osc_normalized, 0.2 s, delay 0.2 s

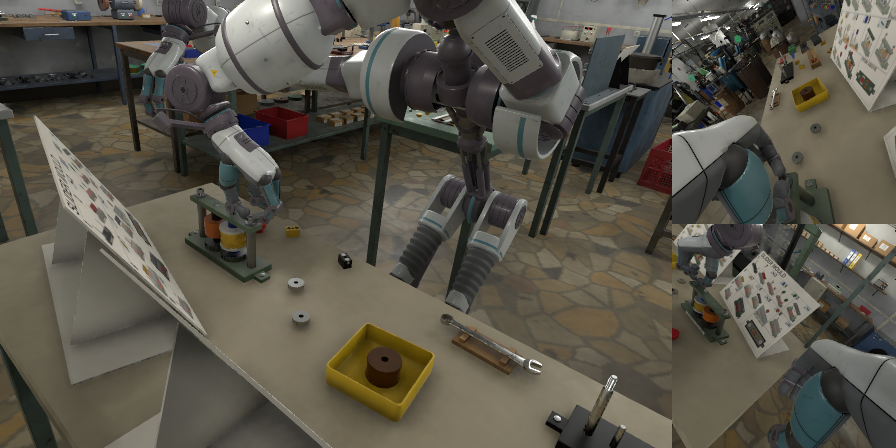R 573 -532 202, 0 0 -100, 94 35 0, 44, tips 21 26 153, 30 90 155, 6 90 154. L 683 -71 114, 0 0 -100, 35 -94 0, 0, tips 24 -45 132, 27 -73 134, 8 -55 89. Base. Camera 1152 532 514, -67 -57 -47, -67 74 7

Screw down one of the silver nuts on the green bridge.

[0.000, 0.000, 0.000, 0.000, 0.000, 0.000, 0.26, 0.000, 0.000, 0.000, 0.000, 0.000, 0.000, 0.000, 0.000, 0.000, 0.000, 0.009, -0.003, 0.000, -0.001, -0.388, 1.00, 0.004, -0.010, -0.002, 0.000, 0.000, 0.000, 0.000, 0.000, -0.014, 0.000, 0.000, 0.000]
